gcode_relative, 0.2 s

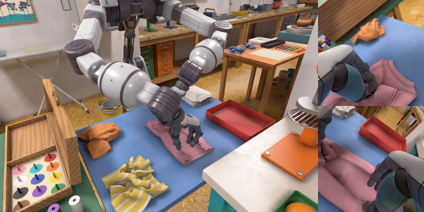R 852 -228 53, 0 -6 -100, 1 100 -6, 36, tips 21 30 153, 30 86 155, 6 86 155. L 660 -181 45, -1 0 -100, 13 99 0, 0, tips 12 -61 148, 31 -61 153, 6 -72 157. Base. Camera 1302 -621 585, -73 46 -51, 55 83 -5

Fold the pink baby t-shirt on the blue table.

T1 G91 G1 X-0.9 Y-0.4 Z-0.6 A-0.3 B0.0 C0.0 S41.0
T1 M100 (thumb) -0.1 -1.4 0.0
T1 M100 (index) 0.0 1.8 0.3
T1 M100 (middle) 0.5 1.1 0.0
